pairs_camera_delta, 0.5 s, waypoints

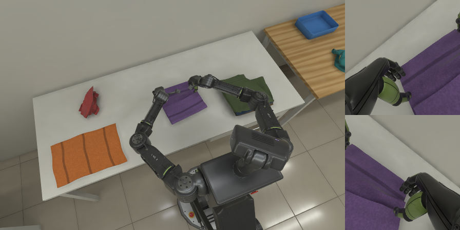R 137 -182 1428, -6 46 89, -42 -82 39, 42, tips 15 18 124, 21 75 125, 4 76 126, -13 75 122, -27 78 109. L -61 -115 1397, 9 40 91, 31 86 -41, 41, tips 15 -19 125, 21 -75 126, 4 -75 125, -13 -76 121, -27 -77 110. Base. Camera 2066, -2 -43 -90

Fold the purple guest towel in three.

R: position x=-22 y=-64 z=+36 rotation rx=-3.6 ry=+2.1 rz=-0.2 grip=+1 thumb thumb_x=+0 thumb_y=+0 thumb_z=+0 index index_x=+0 index_y=+0 index_z=+0 middle middle_x=+0 middle_y=+0 middle_z=+0 ring ring_x=+0 ring_y=+0 ring_z=+0 little little_x=+0 little_y=+0 little_z=+0 | L: position x=-33 y=-64 z=+34 rotation rx=-4.3 ry=+1.2 rz=-0.7 grip=+1 thumb thumb_x=+0 thumb_y=+0 thumb_z=+0 index index_x=+0 index_y=+0 index_z=+0 middle middle_x=+0 middle_y=+0 middle_z=+0 ring ring_x=+0 ring_y=+0 ring_z=+0 little little_x=+0 little_y=+0 little_z=+0 | base forward=+0 left=+0 turn_left=+0.0
